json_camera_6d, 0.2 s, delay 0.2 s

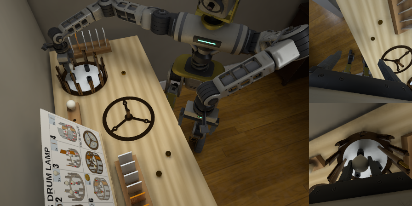R -469 -196 1178, -3 58 81, -18 -80 57, 43. L 159 92 831, -4 58 81, -95 -27 15, 110. Base. Camera 969, 4 -58 -81
{"right": {"position": [-0.469, -0.196, 1.178], "rotation": [-0.984, 0.125, -0.131, -0.177, -0.805, 0.567], "gripper": 0.043}, "left": {"position": [0.159, 0.092, 0.831], "rotation": [-0.312, 0.767, -0.561, -0.949, -0.274, 0.153], "gripper": 0.110}, "base": [0.000, 0.000, 0.000]}

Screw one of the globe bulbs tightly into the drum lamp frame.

{"right": {"position": [-0.469, -0.190, 1.186], "rotation": [-0.983, 0.124, -0.132, -0.178, -0.801, 0.572], "gripper": 0.033}, "left": {"position": [0.159, 0.092, 0.831], "rotation": [-0.312, 0.767, -0.560, -0.949, -0.274, 0.153], "gripper": 0.110}, "base": [0.000, 0.000, 0.000]}
